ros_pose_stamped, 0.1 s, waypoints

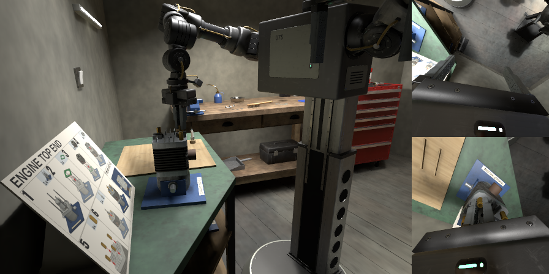R 522 -118 225, 0 0 -100, -40 92 0, 12. L 485 407 428, 0 0 -100, 0 100 0, 110. Base. Camera 848 605 425, -48 -83 -30, -86 51 -4
right_pose: {position: {x: 0.5224, y: -0.1180, z: 0.2254}, orientation: {x: 0.206, y: -0.979, z: 0.002, w: 0.000}}
right_gripper: {position: 0.0120}
left_pose: {position: {x: 0.4845, y: 0.4070, z: 0.4276}, orientation: {x: 0.000, y: 1.000, z: 0.001, w: 0.001}}
left_gripper: {position: 0.1100}
base: {forward: 0.0000, left: 0.0000, turn_left: 0.000}

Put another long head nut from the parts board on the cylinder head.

right_pose: {position: {x: 0.5227, y: -0.1173, z: 0.2250}, orientation: {x: 0.159, y: -0.987, z: 0.002, w: 0.001}}
right_gripper: {position: 0.0239}
left_pose: {position: {x: 0.4845, y: 0.4074, z: 0.4274}, orientation: {x: 0.000, y: 1.000, z: 0.000, w: 0.001}}
